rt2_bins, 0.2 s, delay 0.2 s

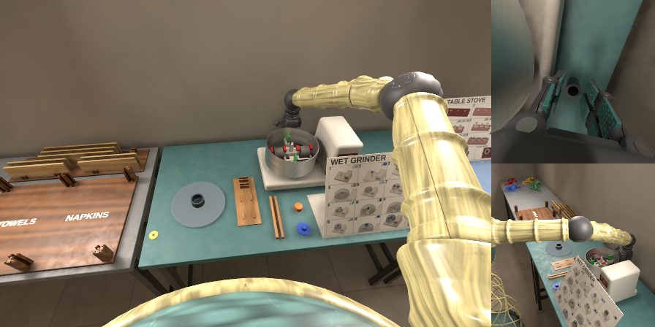R 950 -313 892, 0 1 -100, 100 -7 0, 38. Base. Camera 130 -10 1617, 68 -8 -72, -12 -99 0

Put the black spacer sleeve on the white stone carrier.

0 128 128 131 128 128 128 214 128 128 128
